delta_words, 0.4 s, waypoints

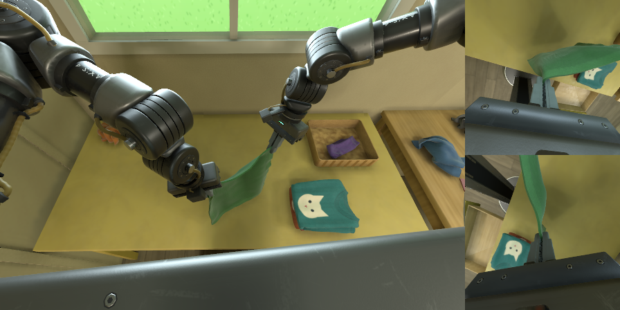R 121 501 346, -23 96 -18, -62 0 79, 3. L -67 501 202, 19 98 9, 97 -21 16, 3. Base. Head -6 57. Camera 1603, 0 84 54, 100 0 0

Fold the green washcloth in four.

R left 9 down 34 away 12 tipnear 2 tipright 2 close 3 L left 8 down 35 away 11 tipaway 2 cw 2 tipleft 7 close 1 B500500500 E501500
